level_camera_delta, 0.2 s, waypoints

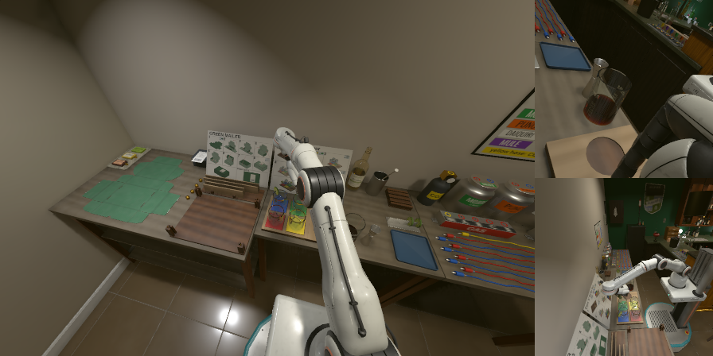R 203 670 607, 19 98 2, 46 -7 -89, 0, tips 22 55 177, 23 76 179, 9 64 90, -14 60 81, -31 59 73. Base. Camera 816, 0 69 72, 100 0 0

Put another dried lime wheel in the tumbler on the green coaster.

R500510500t501507498i501494498m500499501r499500499l501499501 B500501500
